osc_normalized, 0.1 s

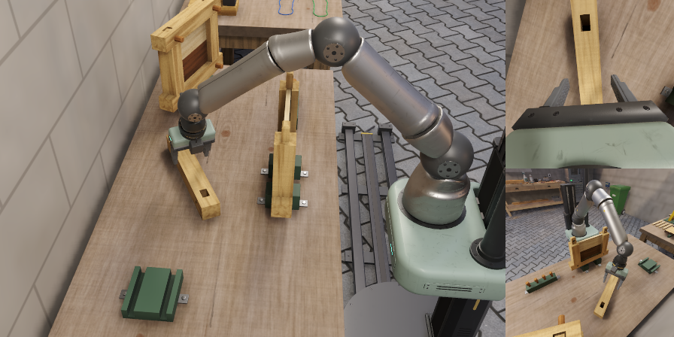R 664 -108 85, 16 -31 -94, -88 -47 0, 76. Base. Camera 394 1011 1006, 7 -76 -65, -100 -9 0

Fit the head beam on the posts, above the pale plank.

[0.003, -0.006, -0.088, 0.000, 0.000, 0.000, -0.38, 0.000, 0.000, 0.000]
